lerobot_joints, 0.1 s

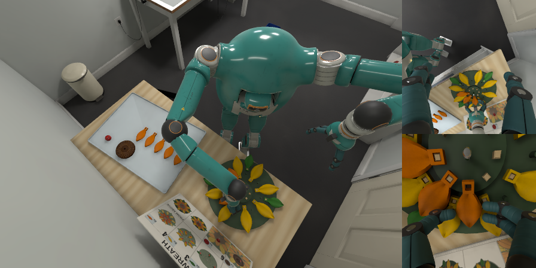R joints 100 39 -89 80 -92 74 -152, 548 -86 804, 3 -6 -100, 82 57 0, 43, tips 0 -31 130, 12 29 130, -12 30 131. L joints 120 86 -75 128 -64 93 90, 359 223 1059, 0 1 -100, 93 36 0, 126, tips 0 75 145, 12 -74 147, -12 -74 147. Torso joints 438. Base. Camera 651 -150 1711, -42 -10 -90, -13 99 -5
{"right_j1.pos": 100.4, "right_j2.pos": 39.2, "right_j3.pos": -89.1, "right_j4.pos": 79.6, "right_j5.pos": -92.1, "right_j6.pos": 74.4, "right_j7.pos": -151.9, "right_grip.pos": 34, "right_thumb_x.pos": 0.0, "right_thumb_y.pos": -30.7, "right_thumb_z.pos": 129.6, "right_index_x.pos": 11.5, "right_index_y.pos": 29.4, "right_index_z.pos": 130.4, "right_middle_x.pos": -11.5, "right_middle_y.pos": 29.9, "right_middle_z.pos": 130.8, "left_j1.pos": 119.8, "left_j2.pos": 86.2, "left_j3.pos": -74.8, "left_j4.pos": 127.6, "left_j5.pos": -63.6, "left_j6.pos": 93.2, "left_j7.pos": 90.3, "left_grip.pos": 100, "left_thumb_x.pos": 0.0, "left_thumb_y.pos": 75.1, "left_thumb_z.pos": 145.4, "left_index_x.pos": 11.5, "left_index_y.pos": -74.1, "left_index_z.pos": 146.5, "left_middle_x.pos": -11.5, "left_middle_y.pos": -74.1, "left_middle_z.pos": 146.5, "t1.pos": 438.1, "forward.pos": 0.0, "left.pos": 0.0, "turn_left.pos": 0.0}

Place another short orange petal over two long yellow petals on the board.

{"right_j1.pos": 100.4, "right_j2.pos": 39.2, "right_j3.pos": -89.0, "right_j4.pos": 79.5, "right_j5.pos": -92.1, "right_j6.pos": 74.4, "right_j7.pos": -152.0, "right_grip.pos": 32, "right_thumb_x.pos": 0.0, "right_thumb_y.pos": -27.9, "right_thumb_z.pos": 129.6, "right_index_x.pos": 11.5, "right_index_y.pos": 27.0, "right_index_z.pos": 130.4, "right_middle_x.pos": -11.5, "right_middle_y.pos": 27.5, "right_middle_z.pos": 130.8, "left_j1.pos": 119.8, "left_j2.pos": 86.2, "left_j3.pos": -74.8, "left_j4.pos": 127.6, "left_j5.pos": -63.6, "left_j6.pos": 93.2, "left_j7.pos": 90.3, "left_grip.pos": 100, "left_thumb_x.pos": 0.0, "left_thumb_y.pos": 75.1, "left_thumb_z.pos": 145.4, "left_index_x.pos": 11.5, "left_index_y.pos": -74.1, "left_index_z.pos": 146.5, "left_middle_x.pos": -11.5, "left_middle_y.pos": -74.1, "left_middle_z.pos": 146.5, "t1.pos": 438.1, "forward.pos": 0.0, "left.pos": 0.1, "turn_left.pos": 0.0}
